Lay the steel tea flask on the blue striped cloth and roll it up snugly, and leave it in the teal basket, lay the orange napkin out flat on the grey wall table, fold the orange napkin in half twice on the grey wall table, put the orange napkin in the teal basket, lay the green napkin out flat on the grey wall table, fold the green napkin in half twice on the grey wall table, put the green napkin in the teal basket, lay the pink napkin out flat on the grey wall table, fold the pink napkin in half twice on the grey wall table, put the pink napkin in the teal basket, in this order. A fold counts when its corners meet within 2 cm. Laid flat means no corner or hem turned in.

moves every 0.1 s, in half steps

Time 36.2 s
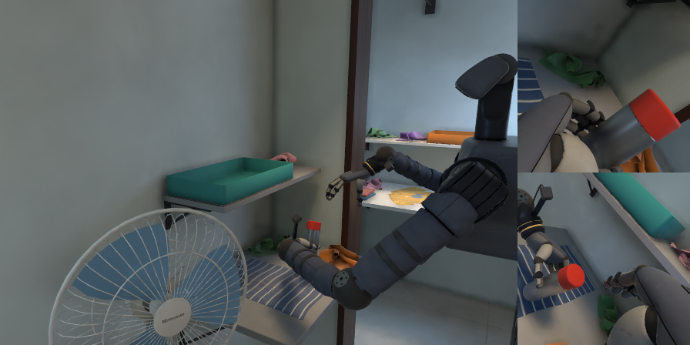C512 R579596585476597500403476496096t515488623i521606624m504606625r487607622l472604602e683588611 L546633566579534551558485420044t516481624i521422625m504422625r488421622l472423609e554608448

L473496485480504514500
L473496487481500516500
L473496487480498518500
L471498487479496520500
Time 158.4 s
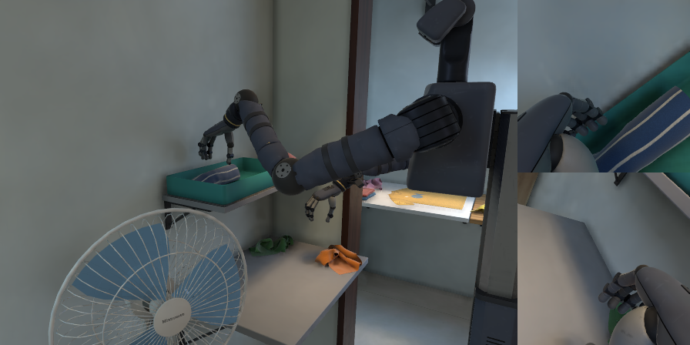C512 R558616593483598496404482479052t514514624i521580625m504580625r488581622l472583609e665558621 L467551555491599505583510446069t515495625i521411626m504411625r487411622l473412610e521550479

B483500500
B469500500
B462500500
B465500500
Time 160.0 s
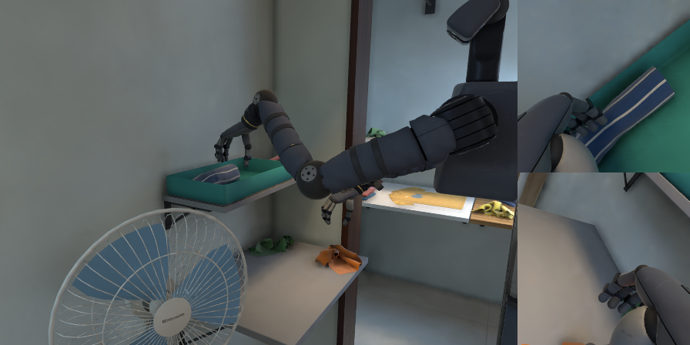C512 R572616584483598496404482479052t514514624i521580625m504580625r488581622l472583609e680558611 L481551546491599505583510446069t515495625i521411626m504411625r487411622l473412610e535550470

Rt501494501i499507501m500491497r500496499l500499500
Rt500486501i497515501m501477483r500480490l502485499
Rt500479499i495520499m502468465r502462468l506464486
Rt500481498i495517497m502477459r503466454l506460465
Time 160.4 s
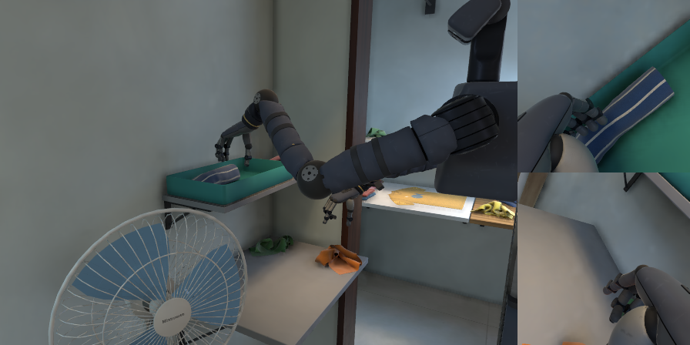C512 R572616584483598496404482479064t515496625i517600626m505550598r489548600l477554601e680558611 L481551546491599505583510446069t515495625i521411626m504411625r487411622l473412610e535550470

Rm501488472r502483461l504474455
Rl501492470
Ri500502499m500498493r500500494l500500486
Rt500499500r500500498
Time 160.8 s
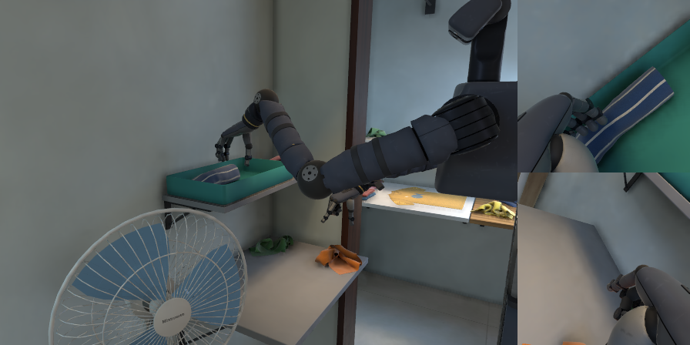C512 R573616584483598496404482479070t515488623i515603625m506544576r490540570l478538562e680558611 L482550546491599505583510446069t515495625i521411626m504411625r487411622l473412610e535550470

Rr500500498l500501497
Rr500500498
Rt500501500i500503499r500500498 L508496495i500499500m500499500l499496499
R503500499500498500500r500500498l501500499 L525490484503500503500
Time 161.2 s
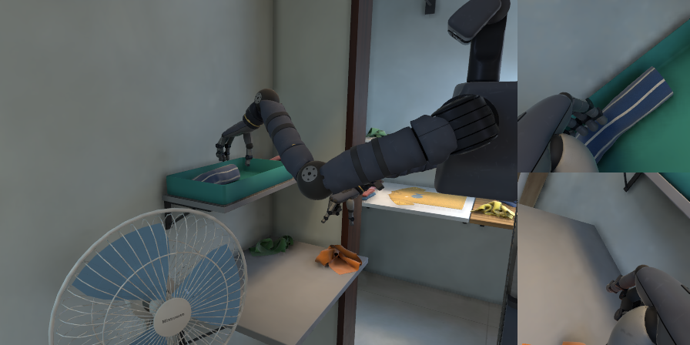C512 R573616584483598496404482479069t515489623i515602625m506544575r490540568l478539560e680558611 L483550545491599506583511446070t515495625i521411626m504411625r487411622l473411609e535550470

R503500497501496498500t500502501i500501500 L548486469505500508500t500501500r500499500l499496499
R506500496501496496500 L569486456506500511500
R507500494501496496500t500504501i500498500 L583488451506500511500t500502500i500499500m500499500r500498500
R507500494501494496500 L589494449509500510500t500501500r500499500l500499500
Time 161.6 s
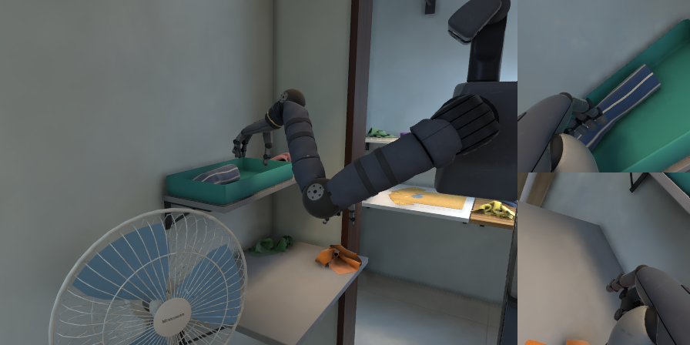C512 R574616583485599496404485476066t515492624i515601625m506543575r490540567l479539560e679557612 L498547536482598511582521447072t515497625i521410626m504410625r487409622l472408608e538559462

R507502494501494496500t500504501i500497501 L590504451507506509500
R506504496500494494500 L588514455506518507500
R504502495500492494500i500497501 L585526458505526504500
R504502495502492494500t500509502i500490502m500500499r500501498l500500499 L579538462502530505500
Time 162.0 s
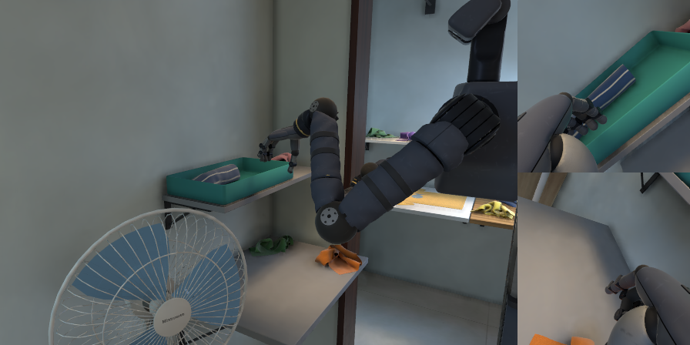C512 R575617582489599497405489470061t515495625i515598626m506544574r490540567l479539559e678556613 L517551527478596519572529437072t515497625i521410626m504410625r487409622l472408608e544569449

R504504495502492494500t500504500i500498500m501500500r500501499l500500501 L566544474501532503500
R503502497501492496500t500502499i500499499l500500501 L547548490500532500500
R503500499501494496500 L531554503496532499500
R504502500501494496500 L522560511495530496500
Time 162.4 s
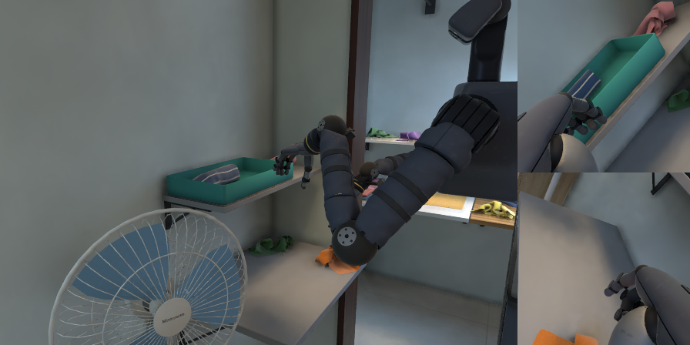C512 R576617581493600498407493465056t515499624i515595626m507543574r490541566l479539560e677556613 L527562526483596523555529421072t515497625i521410626m504410625r487409622l472408608e551576437

R503502497501494496500t500508501i500493501m499500499r500500499l500500499 L520564514493530495500
R503502497501496496500t500503500i500498500m499500500r500499500 L518568515493532495500
R503502497501494496500t500504500i500497500 L517568517495532496500
R503502497501494496500t500510500i500491500m500500498r500500498l500500498 L515566517495530496500
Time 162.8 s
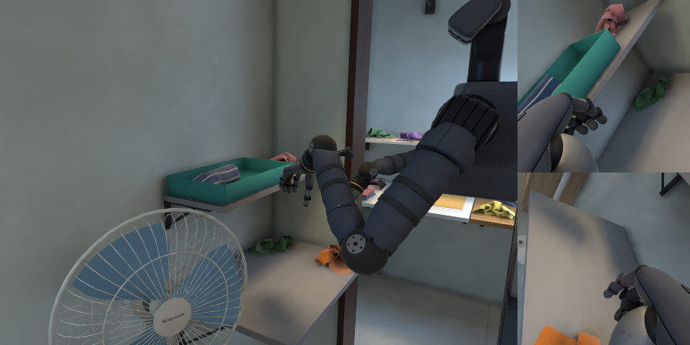C512 R577618580496600498408496461049t515503625i515591626m506543574r490540566l478539559e676555614 L532577529491597521535523409072t515497625i521410626m504410625r487409622l472408608e555578431

R503502497501496498500t500499500i500502500m501500500r500500501l500500501 L514562518494530498500
R503502499501496498500t500505500i500496500m500500499r500501500l501500500 L514558520494532498500
R503500499501496498500t500496499i500503499m500500501r500500501l501500501 L513556522494532498500
R503500499501496498500 L513554522494530500500
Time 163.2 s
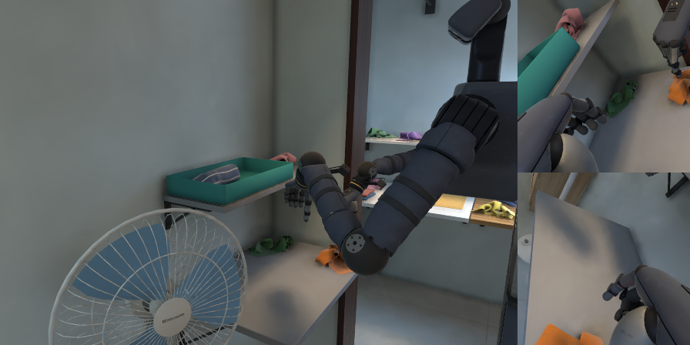C512 R578618580497600499409497458044t515506624i515588626m506543574r490540566l479539559e675555614 L535590534497598517512518402072t515497625i521410626m504410625r487409622l472408608e555578430

R503500497501496498500t500498500i500502500 L513552522494530500500
R504500500501498498500 L513550522494530500500
R503500499501498498500i500499500 L513550522493530502500
R503502499501496498500 L515548523493530502500
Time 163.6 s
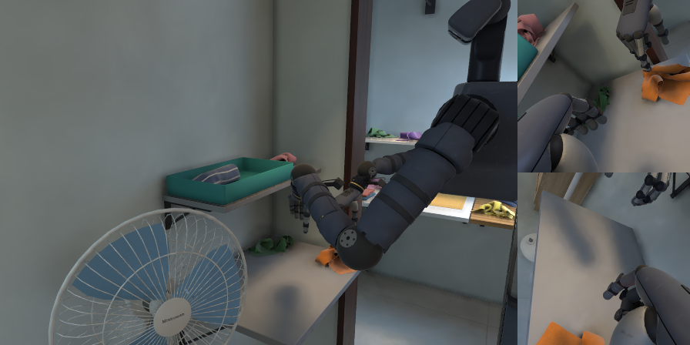C512 R579618580499600500410499456046t515505625i515588626m506543574r490540566l479539559e675555614 L538602538500599512489512401072t515497625i521410626m504410625r487409622l472408608e553578435

R503502499501496498500i500501500 L513542522494528500500
R503500499501498498500t500506500i500496500m500500499r500500499l500500499 L509532516494522498500
R503500499t500501500i500498500m500500501r500500501l500500501 L507520509496514499500
Rt500505500i500493500m500500499r500500499l500500499 L503508503
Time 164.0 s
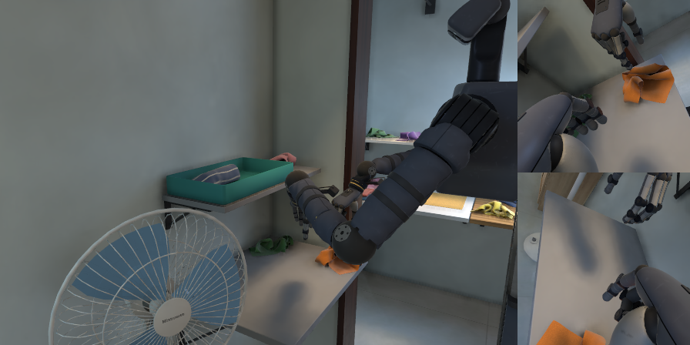C512 R579618580500600500411500454042t515508625i515586626m506543574r490540566l479539559e674555614 L540608542503600508475508404072t515497625i521410626m504410625r487409622l472408608e552578441

Rt500498500i500502500m500500501r500500501l500500501
hold
hold
hold
hold
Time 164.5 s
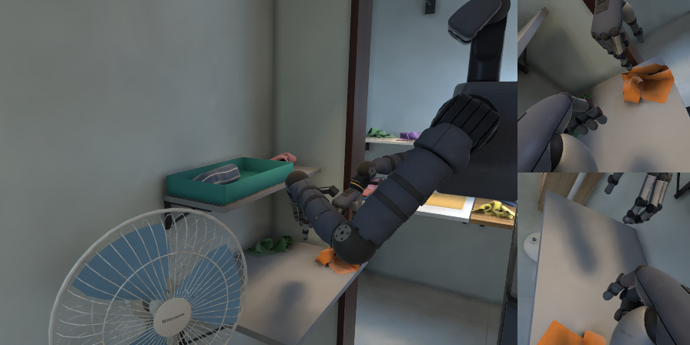C512 R579618580500600500411500454044t515507625i515588626m506543575r490540566l479539560e675555614 L540608542503600508475509404072t515497625i521410626m504410625r487409622l472408608e552578441

R500508500e497508501 L500508500e500508500
R501522498e497522501 L501522498e500522500
R501536498e498536499 L500536500e501536498
R498546499e498544499 L500548500e503542499
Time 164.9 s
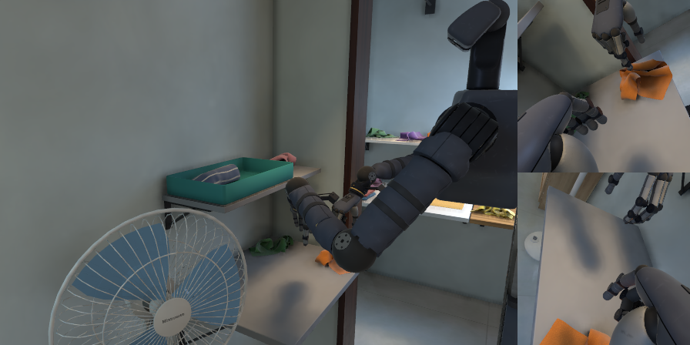C512 R579624579500600500411500454044t515507625i515588626m506543575r490540566l479539560e674559614 L540614541502600508475509404072t515497625i521410626m504410625r487409622l472408608e552582441

R499550502e499546497 L500550500e503544499
R500546500e498544499 L500544500e502542501
R500540500e498540499 L500540500e500540500
R500538500e500540500 L500540500e500540500
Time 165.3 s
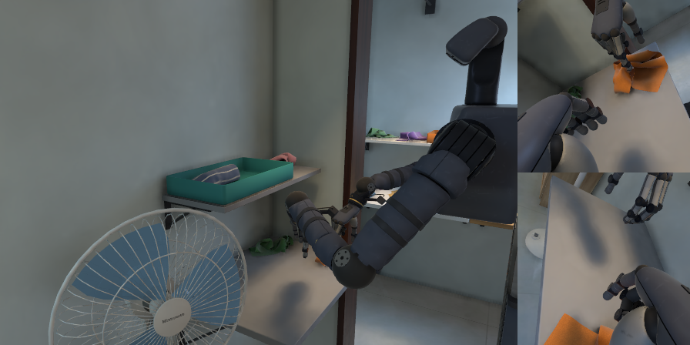C512 R579635580500600500411500454044t515507625i515588626m506543575r490540566l479539560e674569614 L540625542503600508475509404072t515497625i521410626m504410625r487409622l472408608e553592441

R500538500e500540500 L500538500e500540500
R500534500e499538502 L500534500e498538499
R500520500e499530502 L500522500e496532500
hold
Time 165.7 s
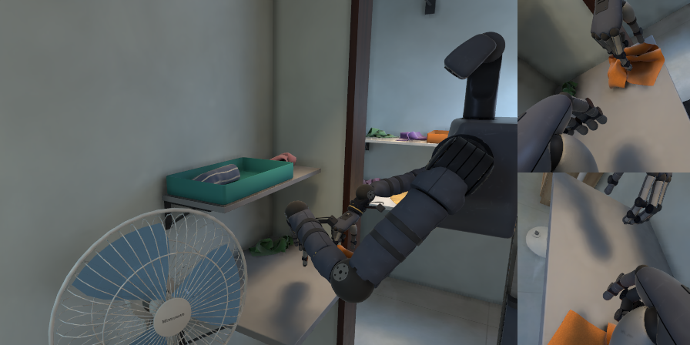C512 R579641580500600500411500454044t515507625i515588626m506543575r490540566l479539560e674577614 L540631542503600508475509404072t515497625i521410626m504410625r487409622l472408608e552600441

hold
hold
hold
hold
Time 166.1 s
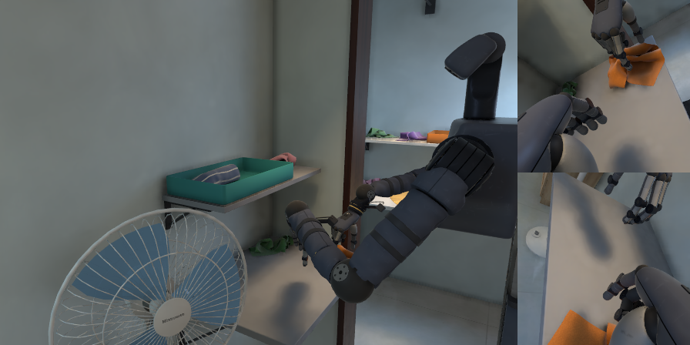C512 R579640580500600500411500454044t515507625i515588626m506543575r490540566l479539560e675577614 L540631541502600508475509404072t515497625i521410626m504410625r487409622l472408608e552600441

R497510497
R494520493500502500500
R490530492500506500500
R488536491500506500500
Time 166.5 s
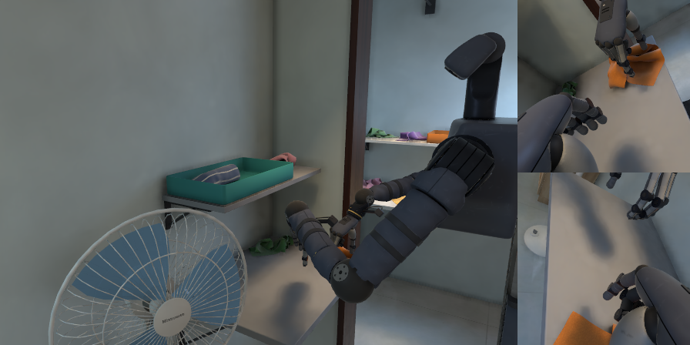C512 R577646578500600500410500457044t515507625i515588626m506543575r490540566l479539560e673580613 L540631542503600508475509404072t515497625i521410626m504410625r487409622l472408608e552600441

R491540495499506502500
R495542496499506502500
R499544497
R501542498500502500500
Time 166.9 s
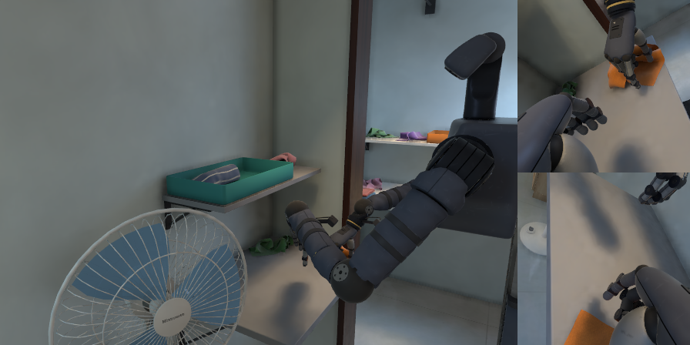C512 R576655577499600499408499460044t515507625i515588626m506543575r490540566l479539560e672585610 L540631542503600508475509404072t515497625i521410626m504410625r487409622l472408608e552600441

R502534501
R502524501
hold
hold
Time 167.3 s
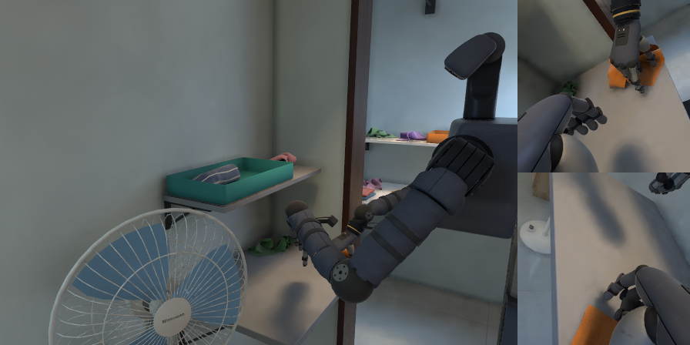C512 R577659578499600499408499460044t515507625i515588626m506543575r490540566l479539560e671587609 L540631542503600508475509404072t515497625i521410626m504410625r487409622l472408608e552600441

R500500500
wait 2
R500502500
R500504500
hold
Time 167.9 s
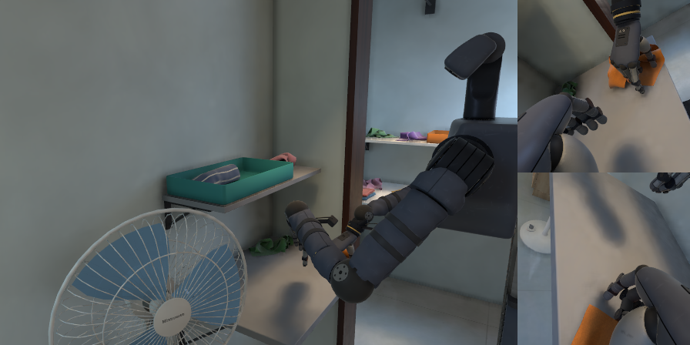C512 R577660578499600499408499460044t515507625i515588626m506543575r490540566l479539560e671587608 L540631542503600508475509404072t515497625i521410626m504410625r487409622l472408608e552600441

R502502501
R502504501
hold
R500504500
Rt500499500
R502506501
hold
hold
R502504501
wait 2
Rt500501500i500499500
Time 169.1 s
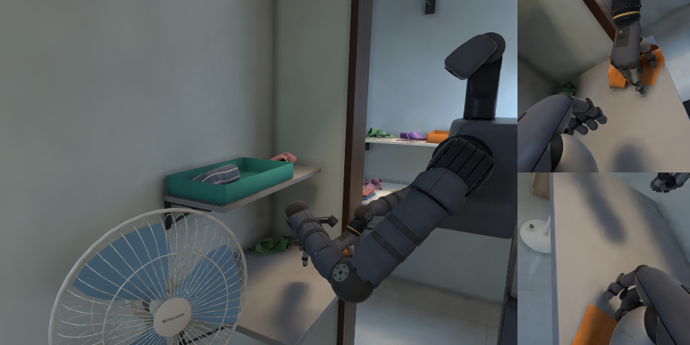C512 R577660578500600499408499460045t515506625i515588626m506543575r490540566l479539560e671587608 L540631541503600508475509404072t515497625i521410626m504410625r487409622l472408608e552600441

R504504501t500509500i500491500m500500498r500500498l500500498
R506504502t500504500i500496500m500500499r500500499l500500499
R506504502t500504500i500497500
R506504502t501513499i501490499m500500498r500501499l500500499
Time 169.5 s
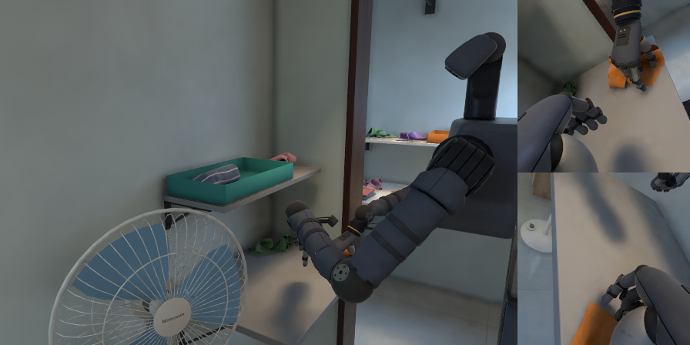C512 R578660578500600499408500460038t515510624i515582626m506543573r490540565l478539559e672587609 L540631541502600508475509404072t515497625i521410626m504410625r487409622l472408608e552600441

R506506502t501520498i501482498m500500497r500500497l501500497
R506506502499500502500t500501500i500499500m500500501r500500501l501500501
R504504501t499496500
R504504501t499493501i499507501l500500502
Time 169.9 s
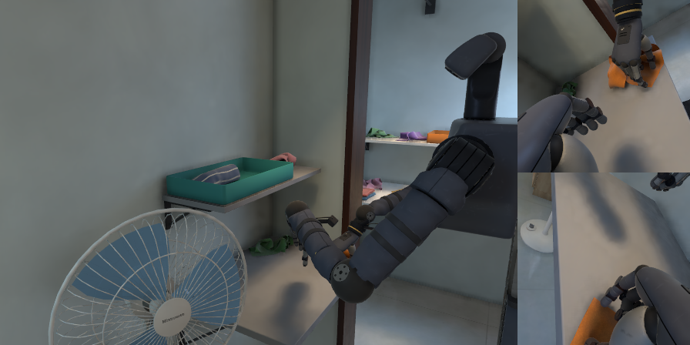C512 R578660578499600499408499460028t515518624i515577626m506543574r490540566l479539559e673586609 L540631541502600508475509404072t515497625i521410626m504410625r487409622l472408608e552600441

R506506502m500500501
R507506503t500501500i500496499
R507506503t501508499i501490498m500500498r500500498l500500499
R507506503t501516498i502482497m500500497r500500497l500500497
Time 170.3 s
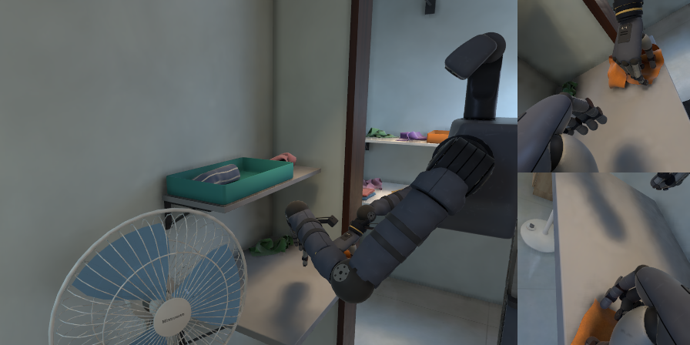C512 R579660579499600499408499460021t515522623i516571624m506543573r490540565l479539559e673586609 L540631541502600508475509404072t515497625i521410626m504410625r487409622l472408608e552600441

R508506501499500502500t502522495i503479495m500500497l501500497
R506506500t502523494i502480494m500500497r500500497
Rt501512497i501490497m500500497r500500497l501501498
R504502501t500502501i500498501m500500497l501501498
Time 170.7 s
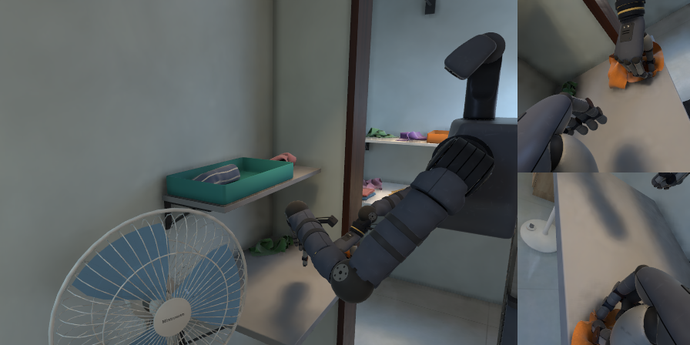C512 R580661579498600499408498460000t516539621i517555621m506543569r490540561l479540555e675585609 L540631542503600508475509404072t515497625i521410626m504410625r487409622l472408608e552600441

R506504502t500499501i499502502m500500497r500500497l500500498
R506506502t500498502i499502502m500500497l500500498
R506508502t500497502i499503502m500500497r500501497l500500498
R506508502t499496502i499503502m500501498r499501499l500501499
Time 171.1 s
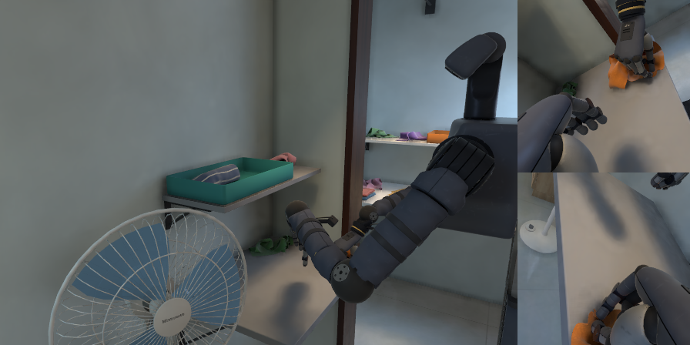C512 R581661579498600499408497460000t516539622i517556623m506544565r491541558l479540553e675585609 L540631541502600508475509404072t515497625i521410626m504410625r487409622l472408608e552600441

R506508502t499495502m500501501r499502500l500501500
Rm500500503r500501502l500500502
Ri499503501m500499504r500500503l500500503
Rm500499504r500499503l500499503
Ri499503501m500500503r500499503
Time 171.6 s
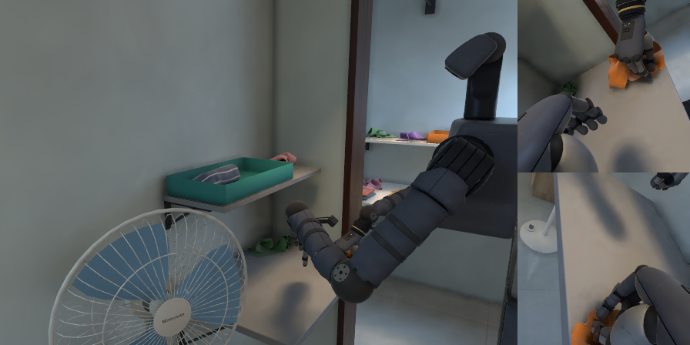C512 R581660579498600499408497460000t516538622i516557624m507543569r490541561l478540555e676585609 L540631541502600508475509404072t515497625i521410626m504410625r487409622l472408608e552600441

Rt499495502m500500503l501499502
Rt499494502i499504502r500500502
R504508501t499493502i499505502m500500502r500500502l501500502
R503506503t500492502i499506501m500500502r500500502l500500502
Rt500492501i499507500m500500502r500500502
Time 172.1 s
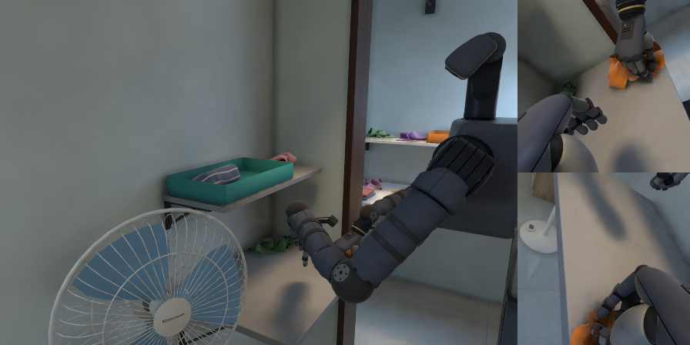C512 R581660579498600499408498460000t515536623i516559625m507543573r490540565l479539558e676585609 L540631541502600508475509404072t515497625i521410626m504410625r487409622l472408608e552600441

Rt500492501i499506500l500500501
R504506501t499491501
R504504501t499499501i500499500
Rt500507499i501492498m500500499r500500499l500500499
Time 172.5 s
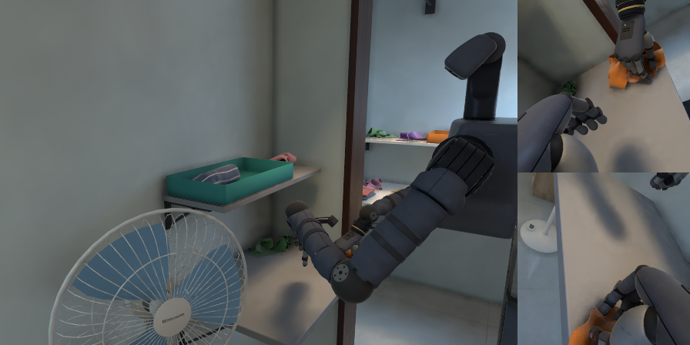C512 R581660580498600499408498460006t515532623i515564625m507543574r490540566l479539559e676585610 L540631541503600508475509404072t515497625i521410626m504410625r487409622l472408608e552600441

R502506501t501515496i502485496m500500497r500500497l501500497
Rt502519494i503482494
Rt502519492i503483492m500500497r500500497l501501497 L500500500
Rt503517493i503484493m500500497r500500497l501500498
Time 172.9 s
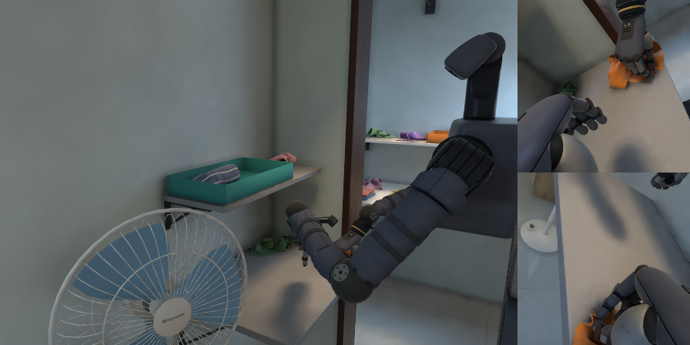C512 R581660580498600499408498460000t514541622i516555623m507543571r490540563l479539556e676585609 L540631542503600508475509404072t515497625i521410626m504410625r487409622l472408608e552600441

R502504501t504522490i504479490m500500497l500500498
Rt504523489i504478489m500500497r500500497l500500498
R502506501m500500497l500500498
Rt504522490i504479490m500500497r500501497l500501498
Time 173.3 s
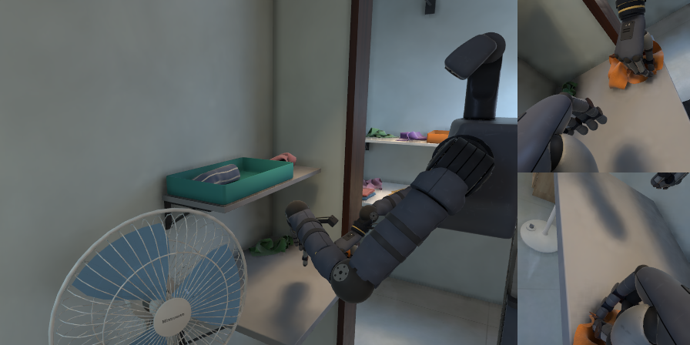C512 R581661580498600499408498460000t515541622i518555623m507543567r490540559l479540554e676585609 L540631541502600508475509404072t515497625i521410626m504410625r487409622l472408608e552600441

Rt504524489i504477489m500500497l500501498
Rt504525488i504476488
Rm500501498r499501499l500501499
Ri505475488r499501499
Rt504526487l500501499
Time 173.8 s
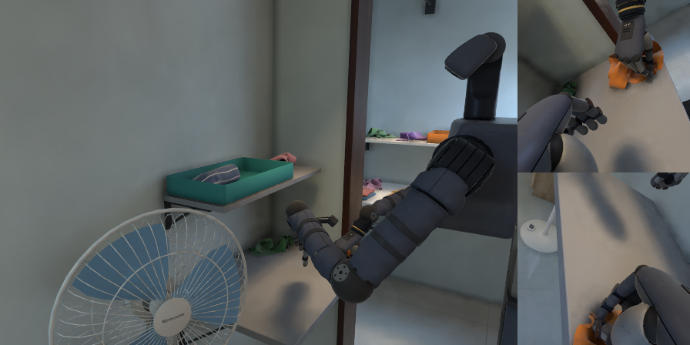C512 R581660579498600499408498460000t514541622i517554624m507544563r490542557l478541551e676585609 L540631541503600508475509404072t515497625i521410626m504410625r487409622l472408608e552600441

Ri504475487m500501499r500501499
Rt505527487i505475487
hold
R504506501
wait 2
R500494500
R498486499
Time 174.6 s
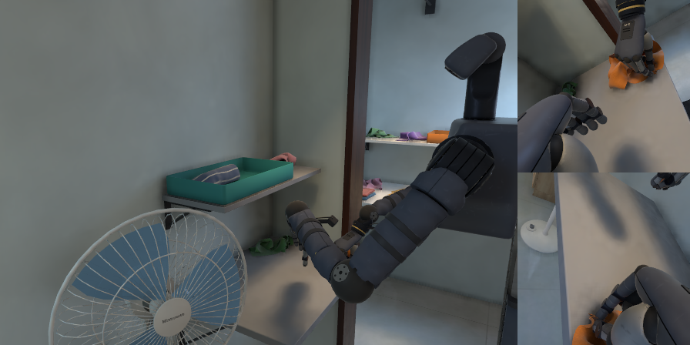C512 R581660579498600499408498460000t514541623i517554624m507545562r490543556l478542551e676585610 L540631541503600508475509404072t515497625i521410626m504410625r487409622l472408608e552600441

R493474497
R490462494
R488458491
R485458490
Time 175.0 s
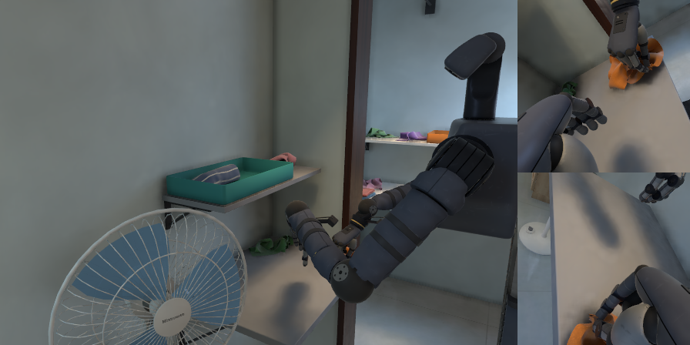C512 R580653578498600499408498460000t514541623i517554624m507545562r490543556l478542551e675583611 L540631542503600508475509404072t515497625i521410626m504410625r487409622l472408608e552600441

R483462489
R482464486
R485470488
R489480489
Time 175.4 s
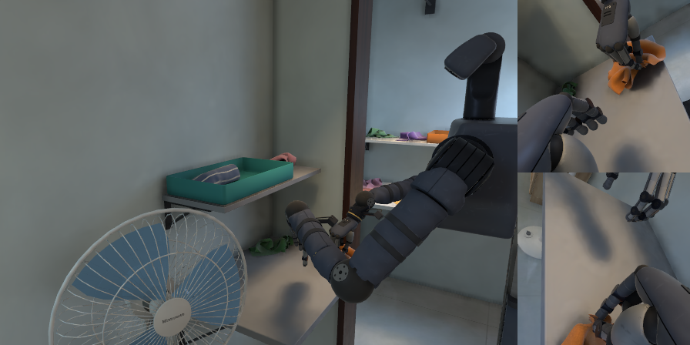C512 R576645576498600499408498460000t514541623i517554624m507545562r490543556l478542551e672582611 L540631542503600508475509404072t515497625i521410626m504410625r487409622l472408608e552600441

R494490493
hold
hold
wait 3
Lt500502500i499497500m500505499r500501500
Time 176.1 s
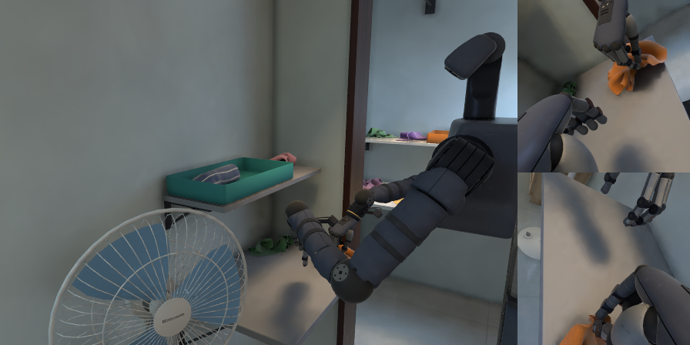C512 R575644575498600499408498460000t514541623i517554624m507545562r490543556l478542551e672583611 L540631542503600508475509404072t515497625i521410626m504410625r487409622l472408608e552600441

Lt500507500i497492500m500522491r500516497l501507502
Lt500511499i496489499m502542470r501541480l504533499
Lt500512498i495489498m502538456r502547457l507552479
Lt500509498i497493498r503531454l505543455
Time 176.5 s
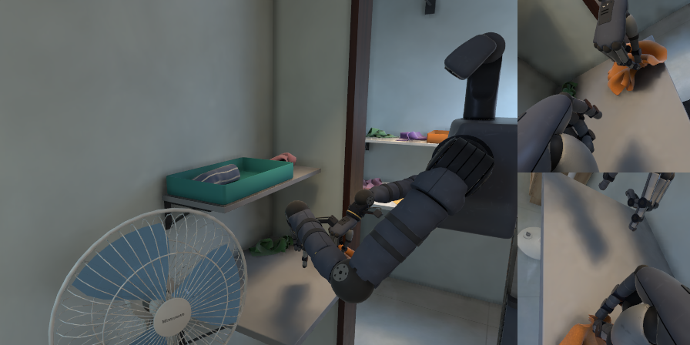C512 R575644575498600499408498460000t514541623i517554624m507545562r490543556l478542551e672583611 L540631542503600508475509404069t515509623i516396624m506454587r489457590l478454597e552600441

Lt500505499m501506483r501510470l502518455
Lm500502493r501501489
Lm500500495l500499494
Lr500500498l501500498
